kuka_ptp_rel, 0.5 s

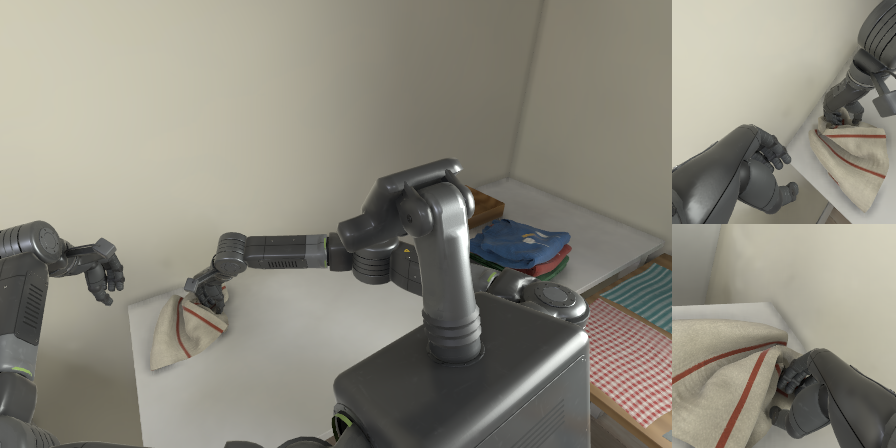R joints 105 -15 -87 41 63 -60 41, 682 178 19, 2 0 -100, 93 37 2, 25, tips 15 27 124, 21 66 125, 4 67 125, -13 68 122, -28 70 109. L joints 120 57 -81 73 100 -73 -13, 648 363 183, 5 -3 -100, -87 49 -5, 25, tips 15 -27 124, 21 -67 125, 4 -67 125, -12 -68 122, -28 -69 109. Torso joints 115. Base. Camera -106 288 675, 73 -45 -51, -55 -84 -5

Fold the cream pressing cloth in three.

R: PTP_REL {A1 -0.60, A2 0.04, A3 -0.18, A4 -0.07, A5 -0.40, A6 0.45, A7 0.09}
R: GRIP(25.3)
L: PTP_REL {A1 -0.02, A2 -0.05, A3 0.00, A4 -0.10, A5 0.02, A6 0.01, A7 -0.06}
L: GRIP(25.7)
